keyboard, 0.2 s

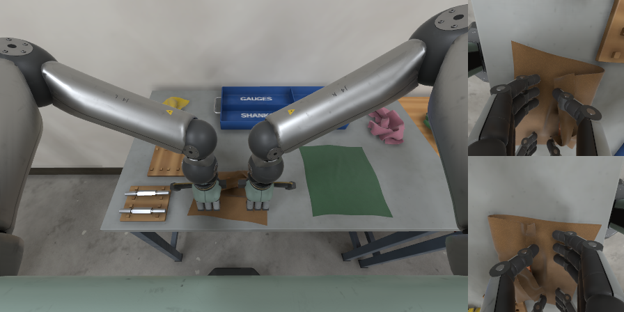R 69 596 267, 0 99 14, 1 14 -99, 22, tips 0 -21 145, 23 19 146, 0 19 147, -23 19 146. L -74 596 264, 0 99 14, -1 -14 99, 20, tips 0 20 145, 23 -18 147, 0 -18 147, -23 -18 147. Base. Head 0 54. Camera 624, 0 81 58, 100 0 0

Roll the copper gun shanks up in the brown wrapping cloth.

R> d5 r9 s7 z3 thumb 0 -1 0 index 0 1 0 middle 0 1 0 ring 0 1 0 L> a4 r8 s7 z4 thumb 0 1 0 index 0 -2 0 middle 0 -1 0 ring 0 -1 0
